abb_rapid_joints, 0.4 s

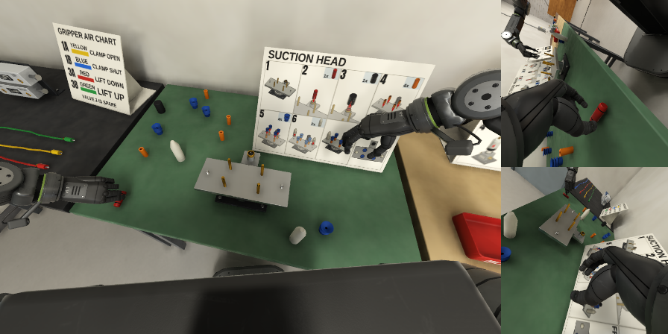R joints 114 92 -108 127 111 -62 -31, 377 -281 158, 0 0 -100, 46 89 0, 38, tips 13 14 104, 20 64 106, 5 65 105, -8 34 55, -18 33 50. L joints 56 99 -81 116 132 -46 -119, 361 356 34, 42 -7 -91, 17 98 0, 17, tips 13 -19 104, 13 -60 105, 5 -37 62, -8 -34 55, -18 -32 50. Torso joints 701. Base. Camera 122 -4 508, 55 -4 -84, -7 -100 0
T_ROB_R: MoveAbsJ [113.9,92.1,-108.4,127.4,110.6,-62.2,-31.1], vmax, fine, tool0;
T_ROB_R: g_MoveTo 37.6;
T_ROB_R: Set_thumb [12.8,14.2,104.4];
T_ROB_R: Set_index [19.7,64.2,105.6];
T_ROB_R: Set_middle [5.2,64.6,105.3];
T_ROB_R: Set_ring [-8.5,33.7,55.5];
T_ROB_R: Set_little [-18.3,33.0,50.1];
T_ROB_L: MoveAbsJ [55.6,99.2,-81.2,115.9,132.1,-46.3,-119.0], vmax, fine, tool0;
T_ROB_L: g_MoveTo 16.7;
T_ROB_L: Set_thumb [12.8,-19.2,104.4];
T_ROB_L: Set_index [13.0,-59.9,105.2];
T_ROB_L: Set_middle [5.2,-37.0,62.5];
T_ROB_L: Set_ring [-8.4,-34.0,55.2];
T_ROB_L: Set_little [-17.5,-32.5,50.0];
Set_torso [700.7];
Set_base [0.0,0.0,0.0];

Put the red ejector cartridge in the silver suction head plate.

T_ROB_R: g_MoveTo 37.9;
T_ROB_R: Set_thumb [12.9,13.6,104.5];
T_ROB_R: Set_index [19.8,64.4,105.6];
T_ROB_R: Set_middle [5.2,65.0,105.4];
T_ROB_R: Set_ring [-8.5,33.4,55.7];
T_ROB_R: Set_little [-17.8,32.9,49.4];
T_ROB_L: MoveAbsJ [54.6,98.2,-82.8,115.1,132.4,-44.3,-120.9], vmax, fine, tool0;
T_ROB_L: g_MoveTo 17.0;
T_ROB_L: Set_thumb [12.7,-19.3,104.5];
T_ROB_L: Set_index [12.9,-60.0,105.2];
T_ROB_L: Set_middle [5.1,-37.1,62.5];
T_ROB_L: Set_ring [-8.5,-34.1,55.1];
T_ROB_L: Set_little [-18.0,-32.4,50.1];
